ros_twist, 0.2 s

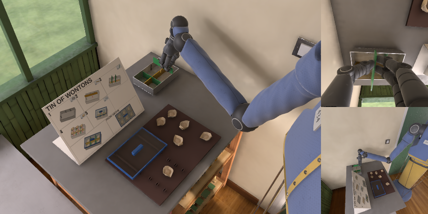R 634 -745 121, 18 -2 -98, 47 88 6, 0, tips 0 -10 176, 15 10 177, -15 9 178. Base. Camera 417 464 1171, 14 -65 -74, -98 -21 0

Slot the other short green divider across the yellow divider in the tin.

twist: {linear: {x: 0.068, y: -0.102, z: -0.058}, angular: {x: 0.00, y: 0.00, z: 0.00}}
gripper: {position: 0.000}
thumb: {thumb_x: 0.000, thumb_y: 0.000, thumb_z: 0.000}
index: {index_x: 0.000, index_y: 0.000, index_z: 0.000}
middle: {middle_x: 0.000, middle_y: 0.000, middle_z: 0.000}
cmd_vel: {linear: {x: 0.000, y: 0.000}, angular: {z: 0.00}}
